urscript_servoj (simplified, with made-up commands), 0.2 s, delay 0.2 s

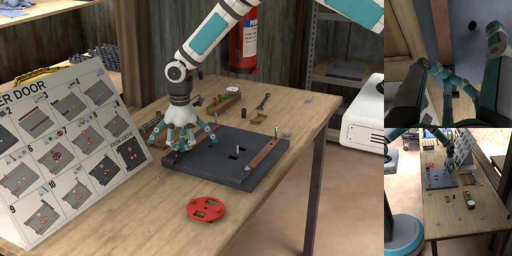R joints -14 52 87 0 41 -106, 641 146 50, 0 0 -100, -50 87 0, 9, tips 0 -12 132, 101 -33 138, 7 10 133, -8 10 133, -101 -33 138. Torso joints 788. Base. Camera -25 1143 704, 48 -76 -44, -85 -52 -3
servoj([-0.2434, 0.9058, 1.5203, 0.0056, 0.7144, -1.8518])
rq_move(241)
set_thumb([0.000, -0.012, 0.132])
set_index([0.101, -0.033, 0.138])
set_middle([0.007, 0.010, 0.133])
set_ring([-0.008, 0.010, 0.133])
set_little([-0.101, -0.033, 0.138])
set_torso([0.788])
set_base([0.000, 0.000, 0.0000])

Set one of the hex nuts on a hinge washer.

servoj([-0.2441, 0.9151, 1.5153, 0.0055, 0.7099, -1.8511])
rq_move(255)
set_thumb([0.000, -0.010, 0.131])
set_index([0.101, -0.033, 0.139])
set_middle([0.006, 0.007, 0.131])
set_ring([-0.006, 0.009, 0.131])
set_base([0.000, 0.000, -0.0001])
